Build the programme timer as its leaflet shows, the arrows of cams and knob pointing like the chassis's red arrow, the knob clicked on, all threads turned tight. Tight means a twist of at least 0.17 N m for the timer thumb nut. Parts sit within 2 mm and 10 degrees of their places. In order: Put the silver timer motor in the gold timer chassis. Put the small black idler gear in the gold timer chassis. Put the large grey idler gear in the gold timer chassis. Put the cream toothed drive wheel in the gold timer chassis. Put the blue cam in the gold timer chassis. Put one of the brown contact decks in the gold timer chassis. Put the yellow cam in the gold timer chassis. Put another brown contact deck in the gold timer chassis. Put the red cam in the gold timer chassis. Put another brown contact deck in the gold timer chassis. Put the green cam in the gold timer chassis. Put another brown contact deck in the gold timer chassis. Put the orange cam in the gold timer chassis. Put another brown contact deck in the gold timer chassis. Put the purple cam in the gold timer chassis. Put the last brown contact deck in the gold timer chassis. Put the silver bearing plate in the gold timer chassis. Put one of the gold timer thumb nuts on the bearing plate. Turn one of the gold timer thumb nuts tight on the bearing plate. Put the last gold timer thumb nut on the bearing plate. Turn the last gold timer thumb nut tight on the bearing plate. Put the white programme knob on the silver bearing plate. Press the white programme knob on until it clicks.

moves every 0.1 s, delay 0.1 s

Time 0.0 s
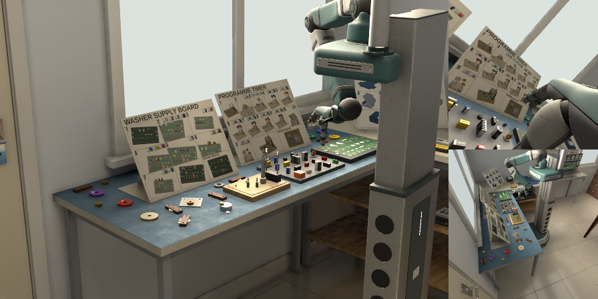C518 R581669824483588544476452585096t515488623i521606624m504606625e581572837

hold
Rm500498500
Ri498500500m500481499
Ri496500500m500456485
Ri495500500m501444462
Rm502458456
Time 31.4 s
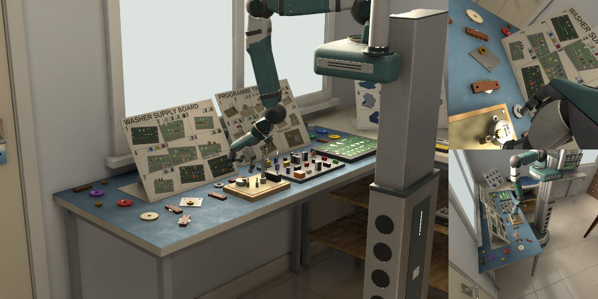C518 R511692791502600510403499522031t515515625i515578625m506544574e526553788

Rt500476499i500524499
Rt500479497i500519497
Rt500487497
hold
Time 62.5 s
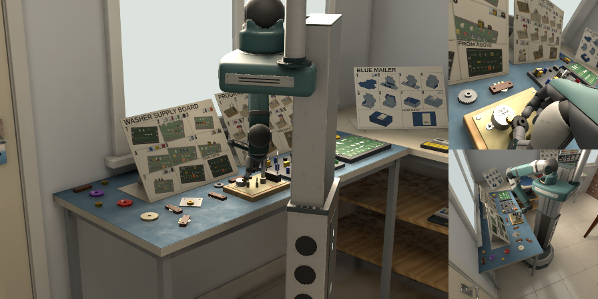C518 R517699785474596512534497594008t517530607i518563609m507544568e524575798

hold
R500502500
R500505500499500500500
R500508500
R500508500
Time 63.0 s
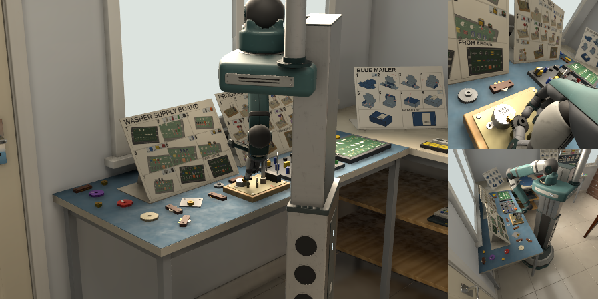C518 R517700785474596512534498594008t517530607i518563609m507544568e524576798

R500505500
hold
hold
hold
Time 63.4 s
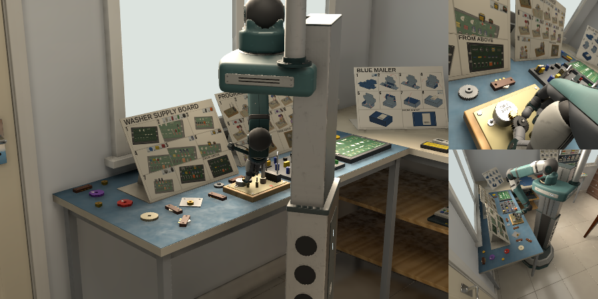C518 R517702785474596511534498594009t517530607i518563609m507544568e524577797

Ri500499500
Rt500499500i500501500
Rt500496500i500503500
Rt499494502i499506500
Rt499496500i499506499m500500503
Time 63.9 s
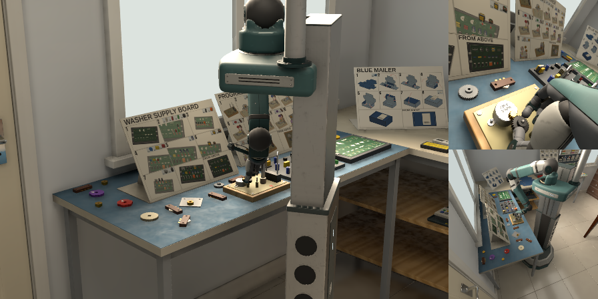C518 R517702785474596511534498594012t517528607i518565609m507544568e524577797

Rm500500504
Rt500500499m500500505
R500499500
R500492500
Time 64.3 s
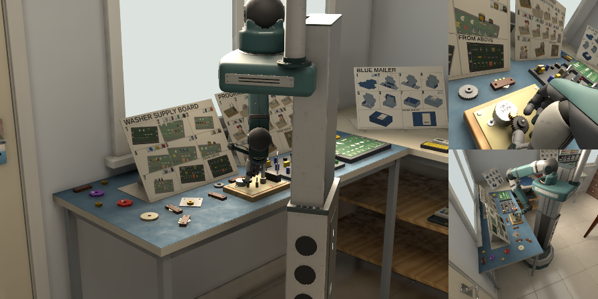C518 R517702785474596511534498594017t517525607i517570608m507544573e524577797

R499485501m500500501
R493483507502502504500i500499500
R486485514503505509500
R479493521504507513500
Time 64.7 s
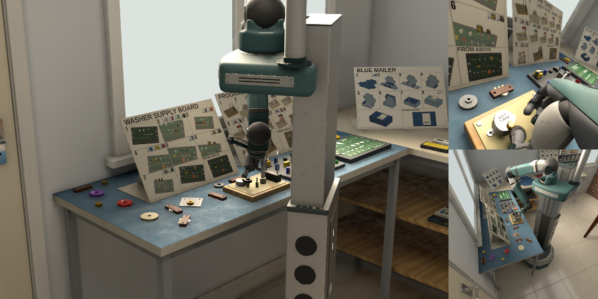C518 R515696787471595513536498593017t517525607i517569608m507544574e523573798

R476502524505508515500
R479505520505506513500
R485504514504504509500
R492502507502502505500
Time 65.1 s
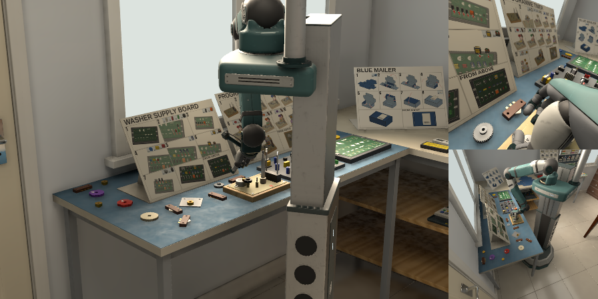C518 R506696797455587523545500589017t517525607i517569608m507544574e515573798

R497501503
hold
hold
R493506502500497500500t499494500i499506500
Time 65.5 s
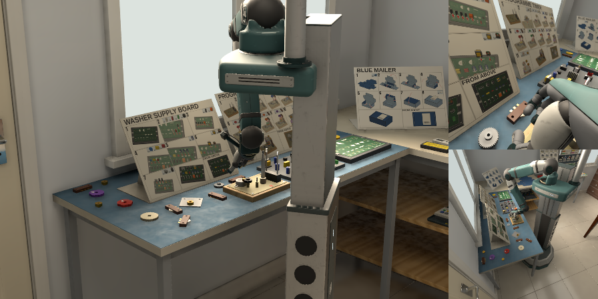C518 R504696798453585524546500589017t517525607i517569608m507544574e513574797

R484513505500495500500t499492500i499508500
R475520508500492500500
R471524509500491500500t500497500
R476524508500493500500
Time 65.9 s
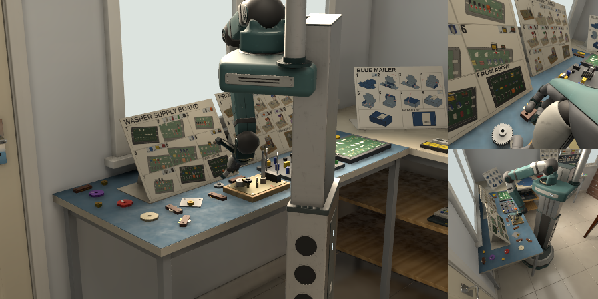C518 R497703800451585520538500593027t516518607i516576608m507544574e508577796

R484523505500495500500
R493521503
R498517501
R500510500
